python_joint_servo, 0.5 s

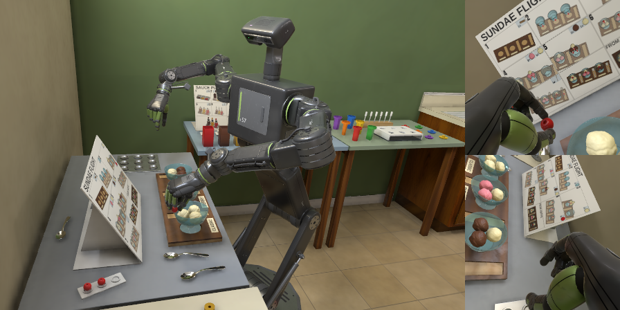R joints 75 127 -82 129 120 -52 -44, 240 -423 234, 0 0 -100, 81 58 0, 29, tips 15 16 125, 15 77 126, 6 43 74, -10 40 66, -22 39 59. L joints 92 42 -117 119 -154 42 -91, 466 62 138, 11 -19 -97, -89 42 -18, 7, tips 15 -30 124, 16 -60 125, 7 -44 69, -10 -41 62, -21 -40 56. Torso joints 468. Base. Camera 989 891 722, -62 -69 -38, -76 64 8
right.servo_j([1.309, 2.215, -1.435, 2.243, 2.086, -0.901, -0.775])
right.gripper.move(0.029)
right.move_thumb(0.015, 0.016, 0.125)
right.move_index(0.015, 0.077, 0.126)
right.move_middle(0.006, 0.043, 0.074)
right.move_ring(-0.010, 0.040, 0.066)
right.move_little(-0.022, 0.039, 0.059)
left.servo_j([1.613, 0.728, -2.049, 2.079, -2.691, 0.741, -1.591])
left.gripper.move(0.007)
left.move_thumb(0.015, -0.030, 0.124)
left.move_index(0.016, -0.060, 0.125)
left.move_middle(0.007, -0.044, 0.069)
left.move_ring(-0.010, -0.041, 0.062)
left.move_little(-0.021, -0.040, 0.056)
torso.move(0.468)
base.move(0.000, 0.000, 0.000)

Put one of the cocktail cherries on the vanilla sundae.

right.servo_j([1.310, 2.218, -1.420, 2.243, 2.092, -0.913, -0.770])
right.move_thumb(0.015, 0.017, 0.124)
right.move_index(0.015, 0.078, 0.126)
right.move_middle(0.006, 0.044, 0.074)
right.move_little(-0.021, 0.039, 0.059)
left.servo_j([1.533, 0.787, -1.996, 2.294, -2.744, 0.804, -1.684])
left.gripper.move(0.003)
left.move_thumb(0.015, -0.033, 0.124)
left.move_index(0.016, -0.057, 0.124)
left.move_middle(0.007, -0.044, 0.070)
left.move_ring(-0.010, -0.041, 0.061)
torso.move(0.464)
